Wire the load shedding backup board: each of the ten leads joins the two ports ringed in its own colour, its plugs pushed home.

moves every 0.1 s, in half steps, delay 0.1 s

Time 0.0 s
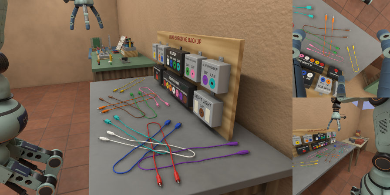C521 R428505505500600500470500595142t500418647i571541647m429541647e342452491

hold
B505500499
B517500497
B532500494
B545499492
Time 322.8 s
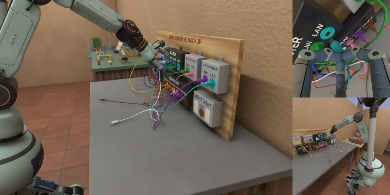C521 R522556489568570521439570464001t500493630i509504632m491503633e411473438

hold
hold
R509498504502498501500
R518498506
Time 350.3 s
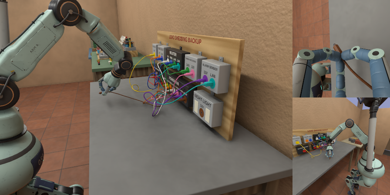C521 R436593518442574534566567467003t500492630i509504632m490504632e422486453

R540490430504546508500
R539494427504548508500t500504498i489495493
R540496430502550507500
R539496431502550507500
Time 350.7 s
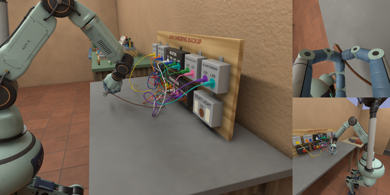C521 R444590505452570553550571451002t500493630i509504632m490504632e422482443

R536496435505548506500
R536496435504548505500
R538496436504550505500
R537494437504550505500
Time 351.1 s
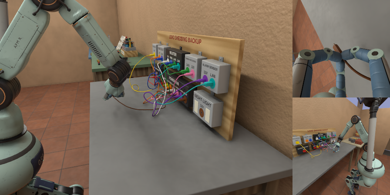C521 R453589491472566570525575439002t500493630i509504633m490504633e420477433

R536494435504550505500
R536492435505550504500
R536490432505550504500
R534490431502550504500
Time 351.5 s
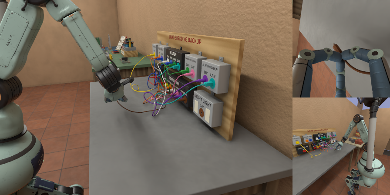C521 R462588476499563578498578437002t500493630i509504633m490504633e416474425

R534492431502550504500
R534492431505550504500
R534492431505550504500
R536492432505550504500
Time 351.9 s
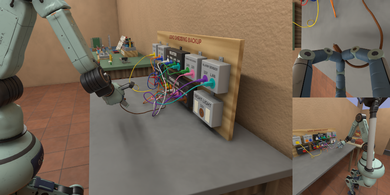C521 R470585461527561575472579446002t500493630i509504633m490504633e411471420

R537496433505550504500
R539500437506550505500
R544502441506550505500
R546508442508550506500
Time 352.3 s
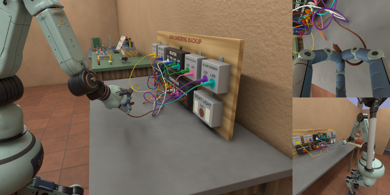C521 R480584444554559561450580467002t500493630i509504633m490504633e409469418

R549512444509550504500
R559516441509550504500
R567518443508546503500
R580514453505532496500
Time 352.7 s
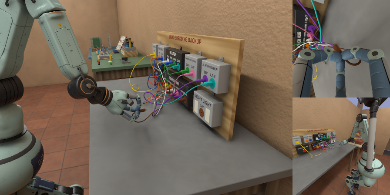C521 R491587432569558544440579490002t500493630i509504633m490504633e412471417

R589508467502518491500
R588504483
R583502499
R578502509
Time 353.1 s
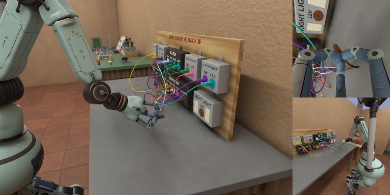C521 R509589423577555534441581502002t500493630i509504633m490504633e422477415

R575502513
R570502517
R564500521
R559500521
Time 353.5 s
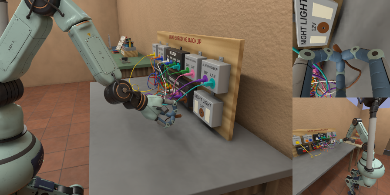C521 R525590426577555534441581502002t500493630i509504633m490504633e429483416

R554502518
R546502515
R539500511
R522500507
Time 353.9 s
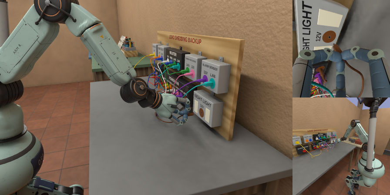C521 R537590430577555534442581502002t500493630i509504633m490504633e434488417

hold
hold
hold
R506502502500502497500
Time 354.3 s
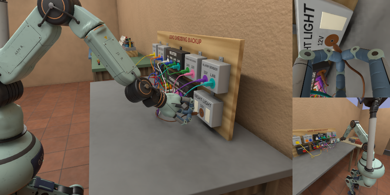C521 R540590431577554534442581502002t500493630i509504633m490504633e435489417

R514502505500504497500
R514502505
R512500504
R510500503
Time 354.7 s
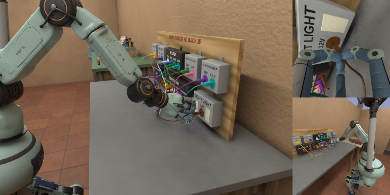C521 R543590431578554532443582503002t500493630i509504633m490504633e436490418

R510500503
R513500502
R516500505
R516500505
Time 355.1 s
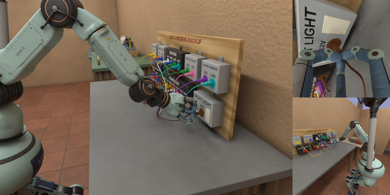C521 R544591432578554532443582502002t500494629i509504633m490504633e437492418

R518498506
R521498506
R522500507
hold
